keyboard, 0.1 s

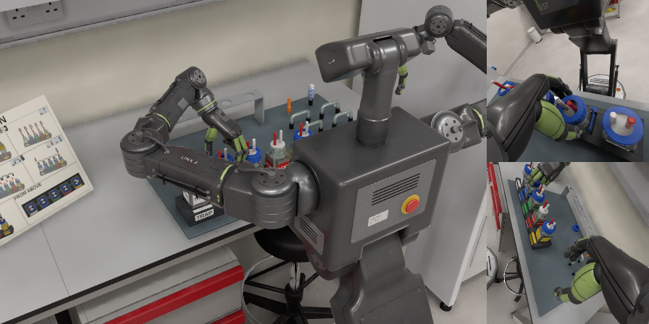R 366 755 1323, -1 100 0, -96 -1 26, 60, tips 14 9 124, 23 84 126, 7 85 125, -10 41 66, -21 39 60. L -65 889 1189, -6 97 -21, -94 1 33, 58, tips 16 -9 124, 25 -82 125, 7 -81 125, -10 -43 56, -22 -42 51. Base. Camera 1038, -1 60 80, 100 2 0

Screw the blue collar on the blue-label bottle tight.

R> x1 L> z3 little -1 0 -1
